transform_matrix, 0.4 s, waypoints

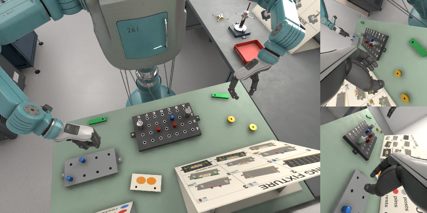R 501 -291 113, 23 -1 -97, 16 99 3, 12, tips 15 27 124, 16 66 125, 6 44 74. L 470 297 161, 42 6 -91, 15 98 13, 38, tips 15 -20 125, 23 -74 125, 6 -73 125. Base. Camera 759 -77 719, -50 9 -86, 25 97 -4
right matrix: -0.959 0.162 0.231 0.501 0.164 0.986 -0.012 -0.291 -0.229 0.026 -0.973 0.113; gripper: 0.012; thumb: 0.015 0.027 0.124; index: 0.016 0.066 0.125; middle: 0.006 0.044 0.074
left matrix: -0.896 0.150 0.418 0.470 0.191 0.980 0.057 0.297 -0.401 0.131 -0.907 0.161; gripper: 0.038; thumb: 0.015 -0.020 0.125; index: 0.023 -0.074 0.125; middle: 0.006 -0.073 0.125
base: 0.000 0.000 0.000

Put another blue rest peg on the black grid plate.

right matrix: -0.948 0.316 0.030 0.514 0.316 0.949 -0.004 -0.350 -0.029 0.005 -1.000 0.097; thumb: 0.016 0.027 0.124; index: 0.016 0.065 0.125
left matrix: -0.896 0.150 0.418 0.470 0.191 0.980 0.058 0.297 -0.401 0.132 -0.907 0.161; gripper: 0.039; middle: 0.006 -0.074 0.125
